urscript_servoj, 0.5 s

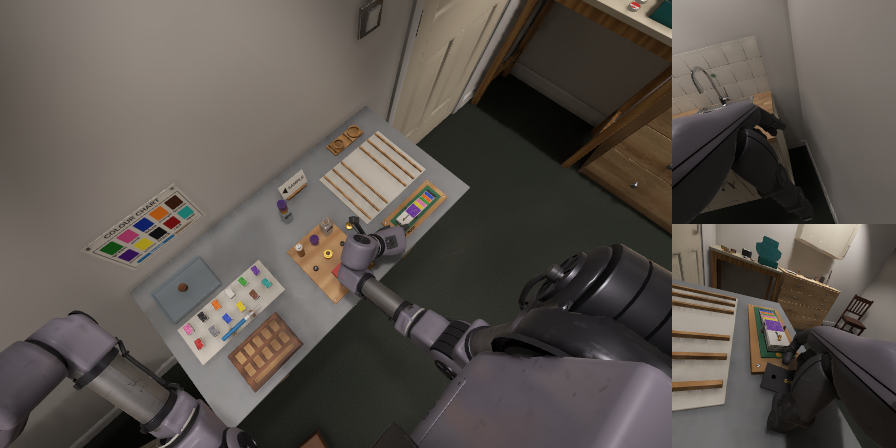R joints -9 -5 75 -52 -84 140, 301 -371 3, 18 -27 -95, -52 -84 14, 25, tips 16 19 108, 23 74 110, 5 43 74, -11 40 66, -27 38 59. L joints 20 -1 105 -47 -100 85, 509 394 335, 40 14 -91, 12 -99 -10, 96, tips 15 12 123, 26 -105 124, 5 -106 125, -16 -106 122, -40 -102 103. Torso joints 730. Base. Camera 200 -40 887, 26 -26 -93, -71 -71 0
servoj([-0.1547, -0.0918, 1.3141, -0.9004, -1.4732, 2.4520]) # right
rq_move(188) # right
set_thumb([0.016, 0.019, 0.108]) # right
set_index([0.023, 0.074, 0.110]) # right
set_middle([0.005, 0.043, 0.074]) # right
set_ring([-0.011, 0.040, 0.066]) # right
set_little([-0.027, 0.038, 0.059]) # right
servoj([0.3460, -0.0134, 1.8268, -0.8127, -1.7467, 1.4917]) # left
rq_move(0) # left
set_thumb([0.015, 0.012, 0.123]) # left
set_index([0.026, -0.105, 0.124]) # left
set_middle([0.005, -0.106, 0.125]) # left
set_ring([-0.016, -0.106, 0.122]) # left
set_little([-0.040, -0.102, 0.103]) # left
set_torso([0.730])
set_base([0.000, 0.000, 0.0000])

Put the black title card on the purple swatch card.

servoj([-0.1551, -0.0920, 1.3150, -0.9003, -1.4736, 2.4510]) # right
rq_move(208) # right
set_thumb([0.016, 0.022, 0.108]) # right
set_index([0.023, 0.068, 0.110]) # right
set_base([0.000, 0.000, 0.0001])
